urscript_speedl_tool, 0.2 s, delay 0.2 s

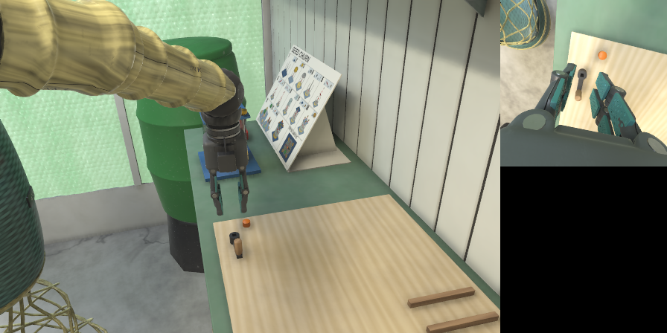R -68 447 692, 0 100 1, 99 0 11, 35. Base. Camera 555, -3 47 88, 100 6 0

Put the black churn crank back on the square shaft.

speedl(in_tool([-0.002, 0.000, 0.025, -0.04, 0.01, -0.12]), a=5)
rq_move(175)
set_base([0.000, 0.000, 0.00])
